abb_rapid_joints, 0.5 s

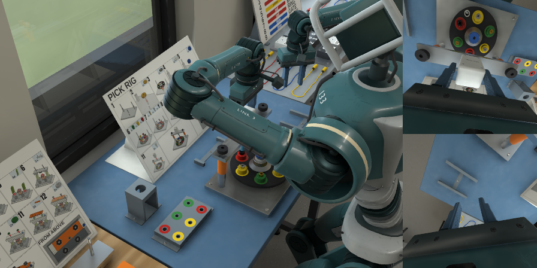R joints 121 74 -116 130 -81 87 -81, 334 -288 958, 0 0 -100, 70 71 0, 41. L joints 112 16 -99 110 -71 81 -90, 350 1 993, 0 0 -100, 0 100 0, 62. Torso joints 356. Base. Camera -139 934 1780, 44 -64 -63, -83 -56 -1
T_ROB_R: MoveAbsJ [120.9,73.7,-116.2,130.4,-81.2,87.4,-80.9], vmax, fine, tool0;
T_ROB_R: g_MoveTo 40.8;
T_ROB_L: MoveAbsJ [112.4,16.4,-99.2,109.9,-70.6,80.9,-89.9], vmax, fine, tool0;
T_ROB_L: g_MoveTo 61.9;
Set_torso [355.8];
Set_base [0.0,0.0,0.0];

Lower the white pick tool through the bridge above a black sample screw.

T_ROB_R: MoveAbsJ [120.9,73.6,-116.2,130.4,-81.2,87.4,-80.8], vmax, fine, tool0;
T_ROB_L: MoveAbsJ [116.0,18.4,-94.8,108.5,-65.6,86.1,-91.9], vmax, fine, tool0;
Set_base [-0.1,0.0,0.0];
